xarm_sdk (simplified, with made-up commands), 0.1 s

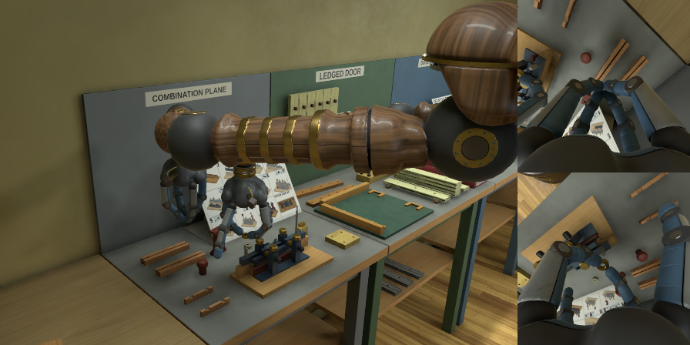R 704 206 133, -1 -1 -100, 94 35 -1, 17, tips 0 -18 163, 121 0 174, 0 19 163, -121 0 175. L 851 313 167, 0 0 -100, 6 100 0, 5, tips 0 13 177, 12 -1 179, -1 -12 178, -12 0 178. Base. Camera -248 854 728, 76 -55 -33, -58 -81 1
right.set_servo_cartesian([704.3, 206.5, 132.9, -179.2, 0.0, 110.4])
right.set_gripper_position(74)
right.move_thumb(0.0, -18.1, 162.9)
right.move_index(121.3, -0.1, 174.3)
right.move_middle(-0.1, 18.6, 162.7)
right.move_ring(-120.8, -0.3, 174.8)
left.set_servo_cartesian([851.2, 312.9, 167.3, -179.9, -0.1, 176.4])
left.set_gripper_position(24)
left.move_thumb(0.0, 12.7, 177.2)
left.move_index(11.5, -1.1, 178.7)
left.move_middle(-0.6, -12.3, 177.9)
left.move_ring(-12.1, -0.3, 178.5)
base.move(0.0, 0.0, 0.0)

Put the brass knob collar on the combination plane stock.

right.set_servo_cartesian([704.5, 205.3, 109.0, -179.7, -0.4, 111.9])
right.set_gripper_position(10)
right.move_thumb(0.0, -16.0, 160.8)
right.move_index(120.9, -0.1, 174.5)
right.move_middle(0.1, 14.5, 159.1)
right.move_ring(-120.7, -0.3, 174.8)
left.set_servo_cartesian([851.2, 312.7, 167.4, -179.9, -0.1, 176.4])
left.set_gripper_position(5)
left.move_thumb(0.0, 13.0, 177.5)
left.move_index(8.0, -2.3, 177.1)
left.move_middle(0.3, -8.4, 176.3)
left.move_ring(-8.8, -1.0, 176.9)
base.move(0.1, 0.0, 0.0)
